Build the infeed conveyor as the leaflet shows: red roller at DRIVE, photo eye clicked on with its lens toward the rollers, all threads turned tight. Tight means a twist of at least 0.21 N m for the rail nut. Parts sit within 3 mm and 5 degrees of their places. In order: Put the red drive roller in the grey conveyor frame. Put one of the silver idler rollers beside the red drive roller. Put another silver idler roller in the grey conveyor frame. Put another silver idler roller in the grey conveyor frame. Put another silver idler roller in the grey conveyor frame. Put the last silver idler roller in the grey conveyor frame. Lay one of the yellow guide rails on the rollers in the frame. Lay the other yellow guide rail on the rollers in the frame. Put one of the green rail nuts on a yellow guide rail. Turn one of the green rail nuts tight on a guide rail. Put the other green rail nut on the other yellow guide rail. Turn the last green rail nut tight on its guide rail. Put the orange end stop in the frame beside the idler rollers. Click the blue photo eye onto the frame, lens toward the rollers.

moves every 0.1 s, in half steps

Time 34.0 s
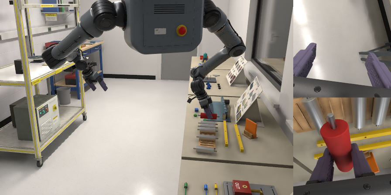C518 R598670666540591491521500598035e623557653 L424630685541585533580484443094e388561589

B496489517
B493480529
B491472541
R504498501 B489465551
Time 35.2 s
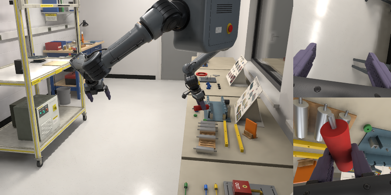C518 R592670708539591513468500595035e621557707 L434630634518585550598484492094e448561536

B487459560
B489465551
B491472542
B494480530
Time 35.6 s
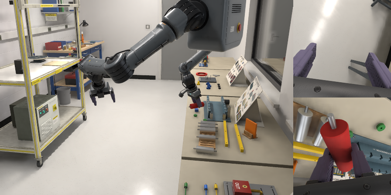C518 R587670718537591519455500589035e615557723 L441630623511585552598484506094e472561526

B496488518
hold
hold
hold
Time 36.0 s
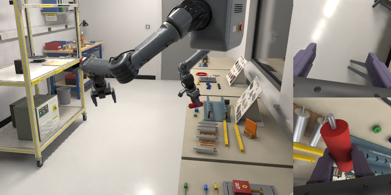C518 R586670719536591520453500588035e613557726 L442630621510585552598484508094e476561525

hold
hold
hold
hold
R501498510
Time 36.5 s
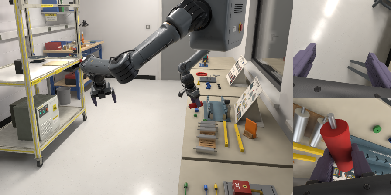C518 R586670720536591519453500588035e613557726 L442630621510585552598484508094e476561525

R504494534504504502500
R510488567508508503500e511468517
R516480600511510506500e513452526
R524468625515514508500e520442528
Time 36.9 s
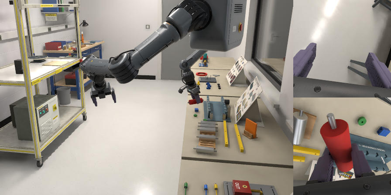C518 R589667737535591524459492591035e615551729 L442630621510585552598484508094e476561525

R534458646518518508500e526438525
R542446660521522508500e526434522
R553434666524524508500e526434519
R565422667525526507500e528436515
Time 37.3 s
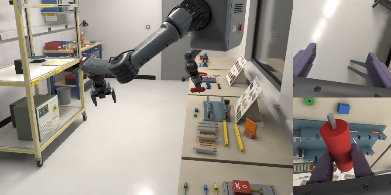C518 R599654772534588532476475594035e620537734 L442630621510585552598484508094e476561525

R576412661525528507500e526444511
R585408650525528504500e527452505
R594406636525526504500e525456504
R599408618525526501500e521462502
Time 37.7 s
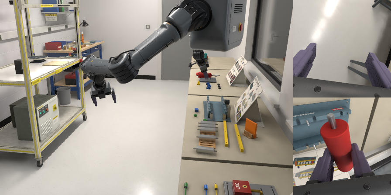C518 R618634804539583540497457590035e626526736 L442630621510585552598484508094e476561525

R601410603524524499500e521470499
R597420581520522498500e521476497
R591432563517518498500e517482498
R577446548514514498500e516486496
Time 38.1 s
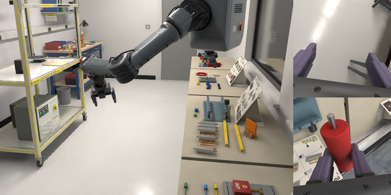C518 R639618821546576545510445583035e631520735 L442630621510585552598484508094e476561525

R557460532511510498500e511492498
R535476517507506499500
R515490508
R503496503
